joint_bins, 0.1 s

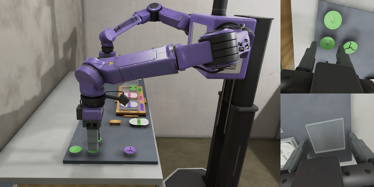R joints 114 49 43 87 -50 -75 -38, 550 -335 50, 0 0 -100, 100 -6 0, 94. L joints 100 61 64 75 -54 -89 36, 559 448 57, 0 0 -100, -3 -100 0, 46. Torso joints 739. Base. Camera 493 1081 454, -10 -93 -36, -100 9 4

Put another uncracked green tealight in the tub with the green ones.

128 128 128 128 128 128 128 255 122 127 131 125 126 131 126 126 129 128 128 128
